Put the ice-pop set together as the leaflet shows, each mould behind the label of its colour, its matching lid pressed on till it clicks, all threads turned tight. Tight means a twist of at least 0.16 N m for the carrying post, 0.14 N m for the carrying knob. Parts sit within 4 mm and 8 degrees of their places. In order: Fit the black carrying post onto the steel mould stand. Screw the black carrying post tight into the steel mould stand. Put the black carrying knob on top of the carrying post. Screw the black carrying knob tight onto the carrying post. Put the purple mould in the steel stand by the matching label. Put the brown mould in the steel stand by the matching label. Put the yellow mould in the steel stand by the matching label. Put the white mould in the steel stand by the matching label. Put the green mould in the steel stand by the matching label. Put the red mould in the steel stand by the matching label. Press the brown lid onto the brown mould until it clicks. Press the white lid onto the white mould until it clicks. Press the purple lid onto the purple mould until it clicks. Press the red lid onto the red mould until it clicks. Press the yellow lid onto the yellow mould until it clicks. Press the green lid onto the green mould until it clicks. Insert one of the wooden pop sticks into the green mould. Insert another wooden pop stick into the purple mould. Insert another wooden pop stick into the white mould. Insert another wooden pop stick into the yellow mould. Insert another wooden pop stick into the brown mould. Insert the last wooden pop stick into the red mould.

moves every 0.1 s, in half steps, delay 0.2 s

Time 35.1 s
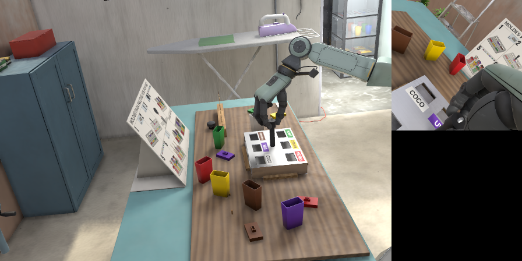C525 R549638546500600499403500478017t519537648i531573650m508575649r487550568e650597519

R500500500502562499500
R500500500500562500500
R503500500500564500500
R502500499502562499500
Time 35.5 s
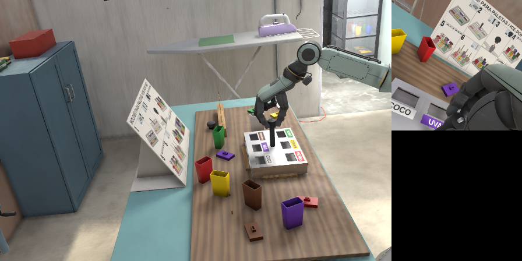C525 R549638546500600500402500520017t519537648i531573650m508575649r487552567e657600512

R502500499502562499500
R500500500500562500500
R500500500500564500500
R502500499502568499500
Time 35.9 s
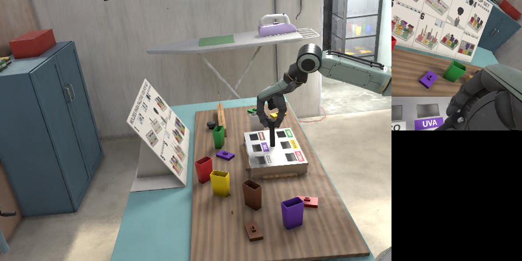C525 R549638546500600500426500568017t519538648i531573650m508575649r487552567e657600509

R500500500502572499500
R500500500499574498500
R500500500499576498500
R500500500500580497500
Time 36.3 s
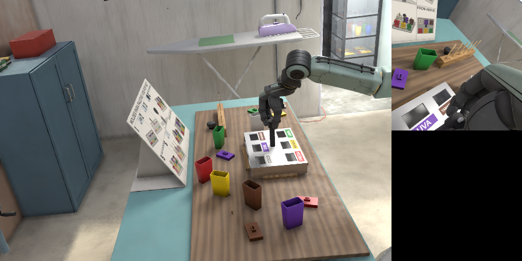C525 R549638545499600500471500596017t519538648i531573650m508574649r487552567e648598507

R500500500500582497500
R500500500500580500500
R502498499500554500500
R503498500499520498500
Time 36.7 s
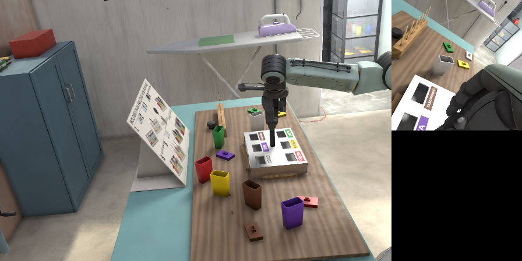C525 R548638546500600500531500595017t519538648i531573650m508574649r487552567e631590507

hold
hold
R502498499500500500500t501512497i498493498m500495498
Rt500502500i500499500m500499500
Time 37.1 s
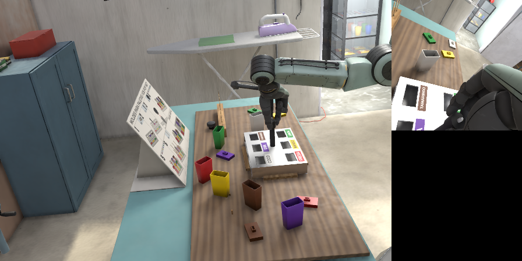C525 R549638546500600500546500589017t520537648i531573650m508574649r487552567e624585508

Rt500499500i500501500m500501500
R502500499500496500500
R500500500500488500500t500500499i500501500m500501500
R500500500500476500500t499500500m500501500
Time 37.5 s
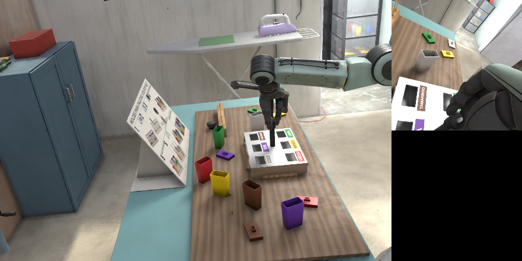C525 R549638546500600500547500588021t520535649i532575650m508575650r487552567e624585508

R500500500500452500500t499497500i500504500m500504500
R502500499498428501500t499496500
R502500499498418501500t500497500r500500501
R503500500501418502500t500499500i499502500m500501500r500498505
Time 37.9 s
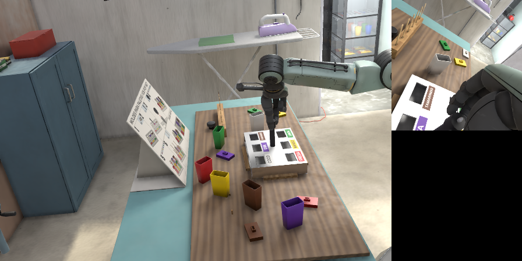C525 R549638545501600500521500598025t520533648i532578650m508578650r487552567e629589507

R501500502501420502500m500501500r500498506
R501500502500424503500r500499506
R500500500500428503500r500499506
R501500502500432503500r500499506
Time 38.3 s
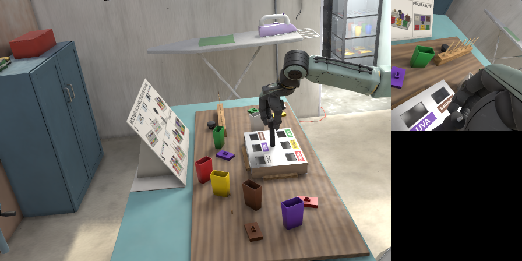C525 R549638545501600500461500592030t519531648i531580650m508580650r487550572e646597507

R501498502500434503500r500498504
R500498503500436503500m501500500r500499502
R500500503498438501500
R498500501498438501500
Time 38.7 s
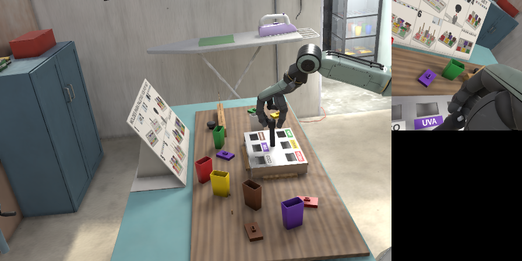C525 R549638545501600500421500561030t519531648i531580650m508580650r487548579e656600509

R498498501500438503500
R500498503498438501500
R500498503500436500500
R500500503500434500500
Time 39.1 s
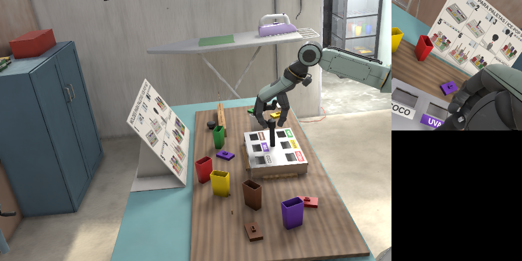C525 R549638546500600500402500518030t519531648i531580650m509580650r487548579e658600512

R498500501497434500500
R498498501497430500500
R500498503498426501500
R500500503499422498500
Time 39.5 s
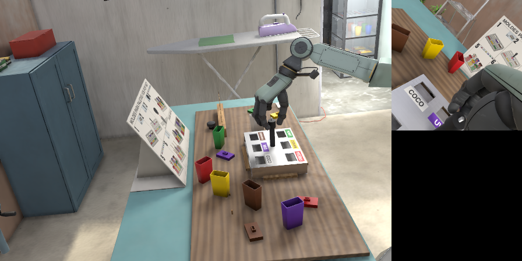C525 R549638546500600501405500468030t519531648i531580650m509580650r487548579e651598518

R498500501499420498500
R498498501499418498500
R498498501499418498500
R498496501499418498500
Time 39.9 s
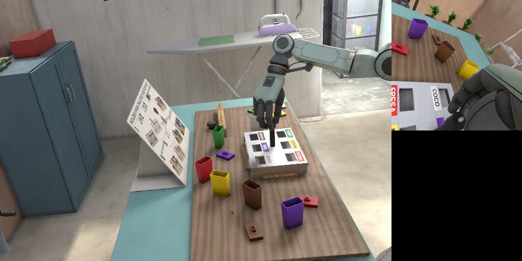C525 R549639546499600501440500420030t519531648i531580650m509580650r487548579e639590528

R497496500499420498500
R497498500499424498500
R500498500500428497500
R502496499502446499500
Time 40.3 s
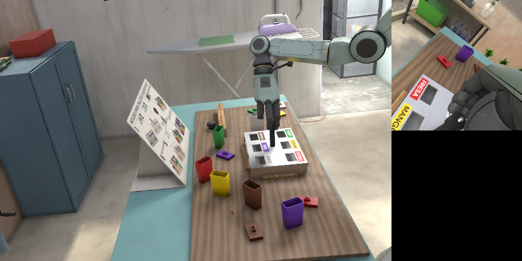C525 R549638546499600500497500400030t519531648i531580650m509580650r487548579e622577536

R500496500502474499500
hold
R500498500
hold
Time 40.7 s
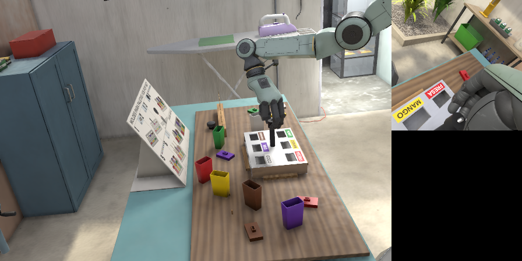C525 R549638546500600500529500404030t519531648i531580650m509580650r487548579e611566537

Rt500503500i500495499m500497500
Rt500506500i500494499m500495500
Ri500494500
Ri500496500m500495500
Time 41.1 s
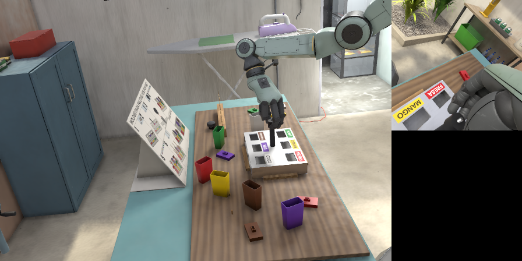C525 R549638546500600500529500404026t519533648i531578650m509579650r487548579e611565537

R500502500500506500500i500499500m500499500
R500502500500514500500t501510497i499496498m499495498r500500498
R501502502500532500500t502519494i498493497m499492496r500500496
R501502502500554500500t503520494i498491497m499491496
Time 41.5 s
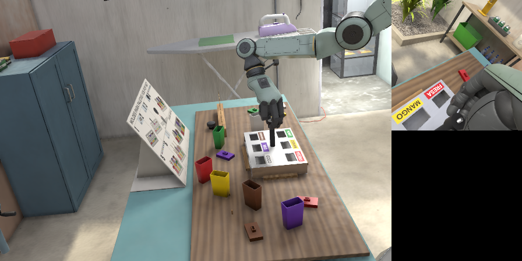C525 R549638546500600500526500403021t519535649i531575650m509576650r487548579e611566537

R502500499498566501500t503520494i499490497m500490496r500500497
R502500499498574501500t502519494i499490497r500500497
R502500499500580500500r500500497
R502500499501584502500m499490496r500501497
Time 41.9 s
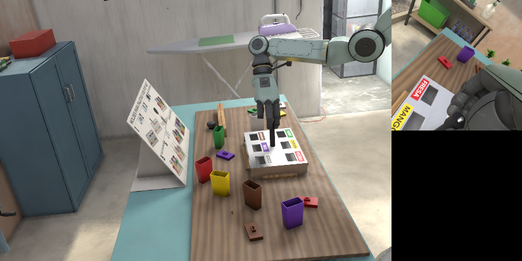C525 R549638546500600500485500401018t519538648i531574649m508575649r487548575e621576536

R502500499501584502500r500501497
R502500499501584502500
R502500499500580503500r500501497
R502500499500576503500
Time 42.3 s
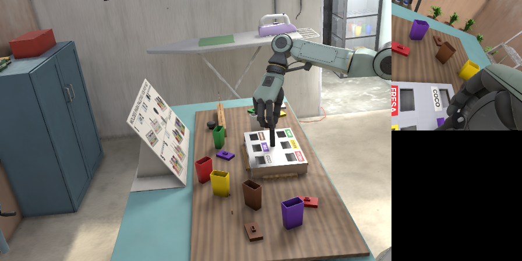C525 R549638546501600500429501430018t519538648i531574649m508575649r487549571e638590529

R500500500500574500500
R500500500502570499500r500502499
R502500499503566500500
R502500499501564502500
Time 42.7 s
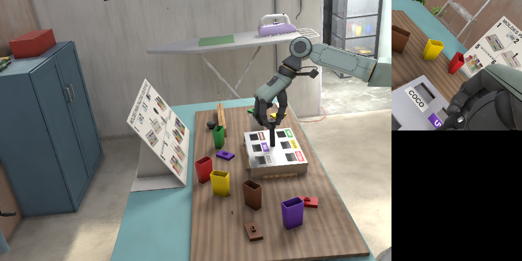C525 R549638546501600499402500480018t519538648i531574649m508575649r487550568e651597519

R500500500501562502500
R500500500503562500500
R500500500502564499500
R500500500502562499500
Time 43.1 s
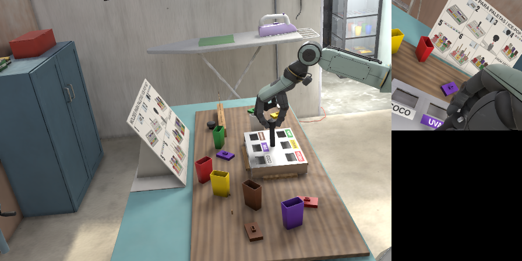C525 R549638546500600499404500528018t519538648i531574649m508575649r487552567e657600512

R500500500502562499500
R500500500500562500500
R500500500500566500500
R500500500502568499500
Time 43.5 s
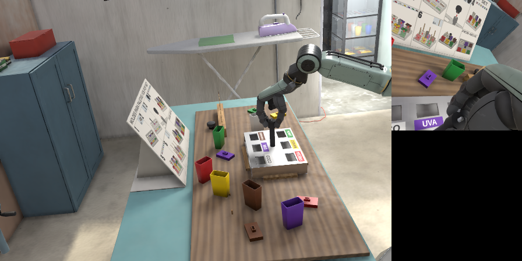C525 R549638546500600500428500569018t519538648i531574649m508575649r487552567e656600509

R500500500502570499500
R500500500500576500500
R500500500499578498500
R500500500499580498500
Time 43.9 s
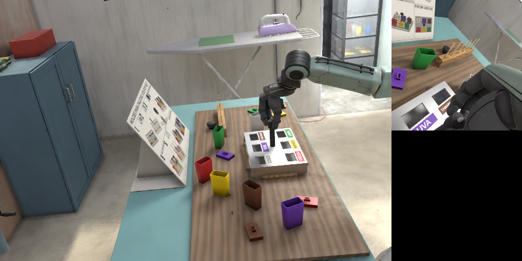C525 R549638545499600500473500596018t520538648i531574649m508575649r487552567e647597507

R500500500499582498500
R500498500500576497500
R501498502500548497500
hold
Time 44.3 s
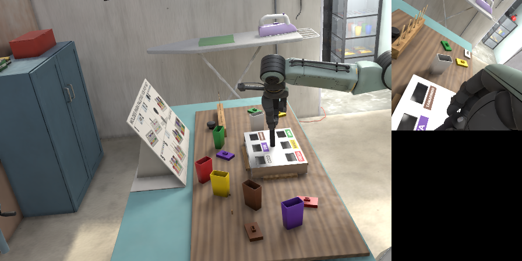C525 R549638545499600500533500594018t520538648i531574649m508575649r487552567e631589507

hold
hold
Rt500510497i499495498m500495498
R500500500500500500500t499500500i500499500m500501500
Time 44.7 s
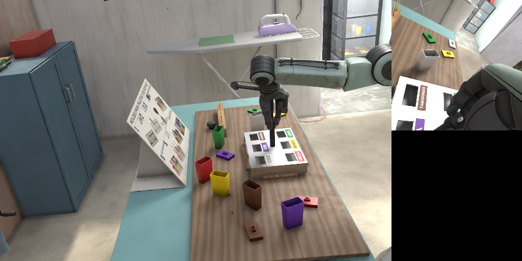C525 R549638546500600500546500589018t520537648i531574649m508574649r487552567e624585508

Ri500501500
R502500499498496501500t500499500m500501500
R502500499498488501500i500501500m500501500
R500500500500476500500t500499500i500501500m500501500
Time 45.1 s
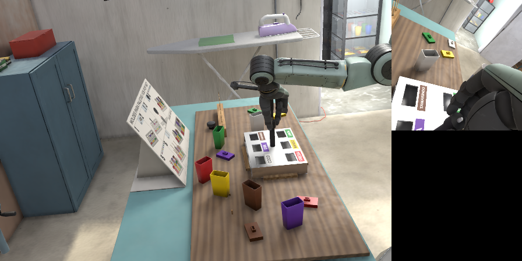C525 R549638546500600500546500589021t520536648i532576650m508576650r487552567e623585508

R500500500501452502500t500498500i500503500m500503500
R502500499501430502500
R502500499500420500500
R501500502500418500500t500499500m500502500r500498505
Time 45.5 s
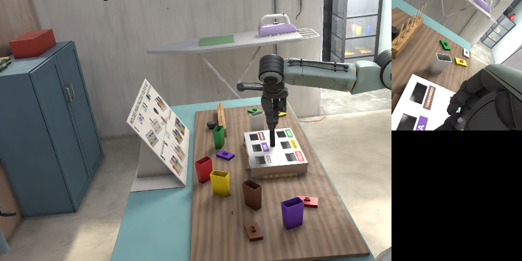C525 R549638546500600500521500598025t520534648i532578650m508578649r487552567e630589507

R501500502501420502500t500499500i499501500r500497508
R501500502500424503500r500497508
R500500500500428503500t500499500r500499506
R501498502500430503500i500501500r500500504
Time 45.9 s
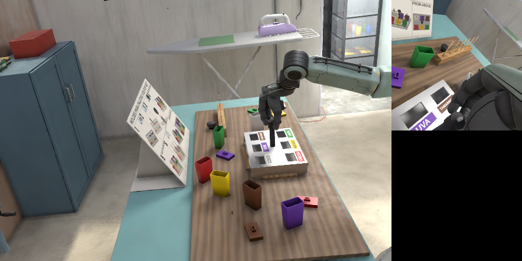C525 R549638545501600500461500592028t520533648i531579650m508580650r487549574e646597507

R501498502500434503500r500500503
R500498500498436501500
R500500500498438501500
R500500503498438501500
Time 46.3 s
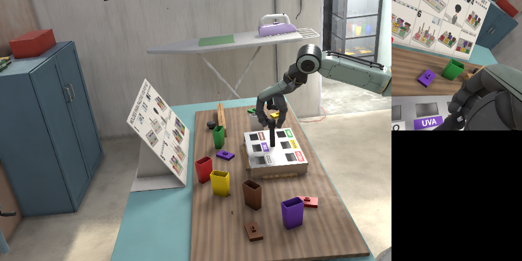C525 R549638545501600500421500561029t519532648i531580650m508581650r487549579e656600509

R500500503498438501500
R500498503498438501500
R500498503498436501500
R498500501498434501500
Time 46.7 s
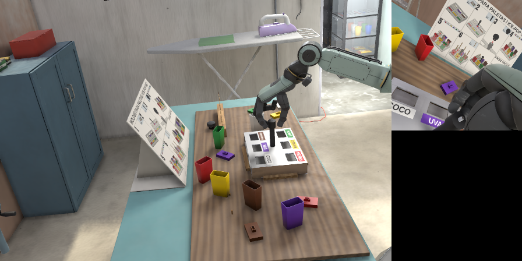C525 R549638546501600500402500517030t519532648i531581650m508581650r487549580e657600512

R498500501498434501500
R500500503499430498500
R500498503499426498500
R498498501497422500500
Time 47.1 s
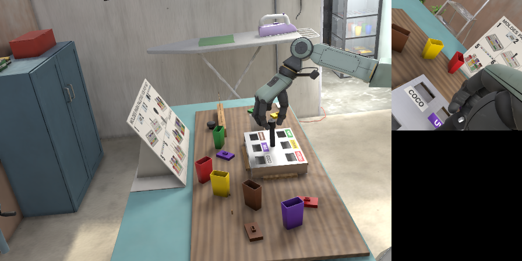C525 R549638546500600501405500468030t519532648i531581650m508581650r487549580e652598518

R498498501497420500500
R498498501499418498500
R498498501499418498500
R498498501499418498500
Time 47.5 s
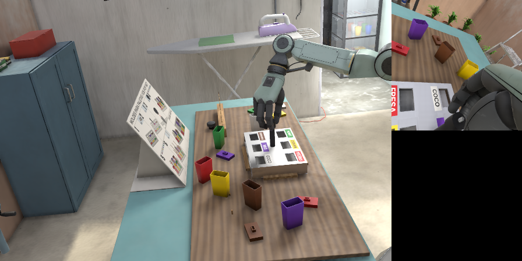C525 R549638546499600500440500420030t519532648i531581650m508581650r487549580e639590528

R497498500499420498500
R499498498499424498500
R500496500502428499500
R500496500502446499500
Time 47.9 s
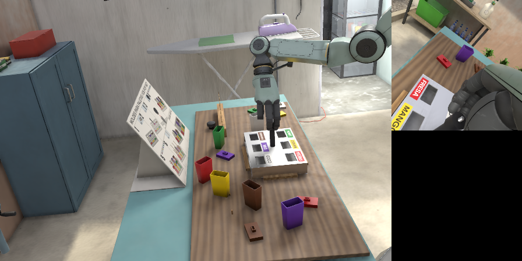C525 R549639546499600500497500400030t519532648i531581650m508581650r487549580e622577536

R500496500500474497500
hold
R500498500
hold
